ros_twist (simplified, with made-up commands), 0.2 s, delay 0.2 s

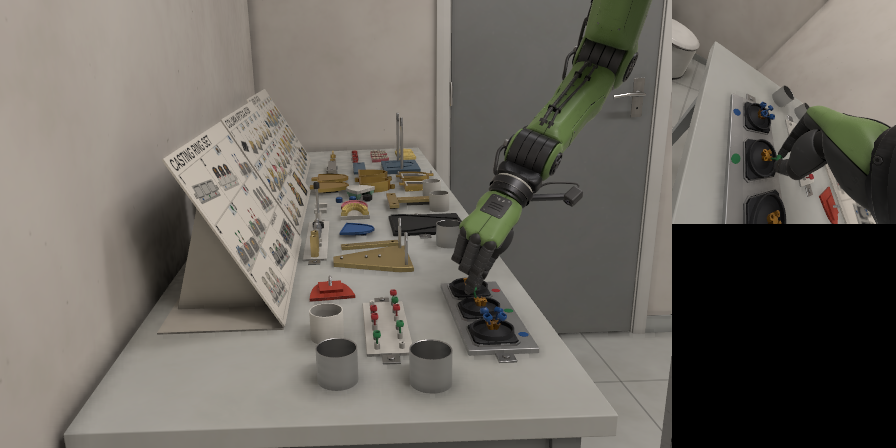R 287 -295 50, 18 -25 -95, 96 26 11, 0, tips 15 36 125, 16 56 126, 6 44 66, -10 42 58. Base. Camera 985 229 406, -61 -74 -28, -76 65 -4

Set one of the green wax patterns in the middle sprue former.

twist: {linear: {x: 0.000, y: 0.000, z: 0.000}, angular: {x: 0.00, y: 0.00, z: 0.00}}
gripper: {position: 0.004}
thumb: {thumb_x: -0.005, thumb_y: -0.018, thumb_z: 0.000}
index: {index_x: -0.004, index_y: 0.022, index_z: 0.001}
middle: {middle_x: 0.000, middle_y: 0.000, middle_z: 0.000}
ring: {ring_x: 0.000, ring_y: 0.000, ring_z: 0.000}
cmd_vel: {linear: {x: 0.000, y: 0.000}, angular: {z: 0.00}}
